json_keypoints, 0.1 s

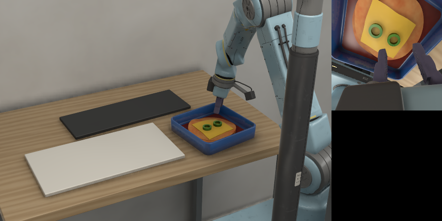R 493 -6 88, 11 12 -99, 70 -71 0, 40. Camera -763 842 888, 78 -41 -47, -47 -88 -1
{"arm": {"points": [479.6, -20.3, 206.5, 472.0, 15.1, 88.2, 514.2, -27.8, 88.0]}}

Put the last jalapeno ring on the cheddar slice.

{"arm": {"points": [479.0, -22.3, 257.6, 471.1, 13.1, 139.3, 513.4, -29.9, 138.9]}}
